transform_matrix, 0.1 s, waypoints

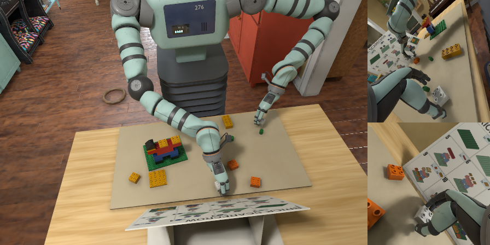R 576 35 807, 0 0 -100, 98 20 0, 41, tips 13 12 104, 18 65 105, 3 66 105. L 303 263 832, 0 0 -100, -71 70 0, 68, tips 13 1 105, 18 -80 106, 3 -80 105. Base. Camera 965 -72 1594, -67 0 -75, 9 99 -8
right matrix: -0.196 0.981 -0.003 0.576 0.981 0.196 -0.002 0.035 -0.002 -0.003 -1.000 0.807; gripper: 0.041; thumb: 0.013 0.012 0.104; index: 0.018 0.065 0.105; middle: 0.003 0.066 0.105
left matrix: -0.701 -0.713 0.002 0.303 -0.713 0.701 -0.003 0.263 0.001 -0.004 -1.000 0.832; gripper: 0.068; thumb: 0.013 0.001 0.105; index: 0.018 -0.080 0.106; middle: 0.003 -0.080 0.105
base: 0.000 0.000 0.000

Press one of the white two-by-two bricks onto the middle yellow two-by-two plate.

right matrix: -0.209 0.978 0.000 0.576 0.978 0.209 -0.001 0.035 -0.001 0.000 -1.000 0.806; gripper: 0.022; thumb: 0.013 0.022 0.104; index: 0.018 0.057 0.105; middle: 0.003 0.058 0.105
left matrix: -0.703 -0.711 0.003 0.303 -0.711 0.703 -0.004 0.262 0.001 -0.005 -1.000 0.833; middle: 0.003 -0.079 0.105
base: 0.001 0.000 0.000
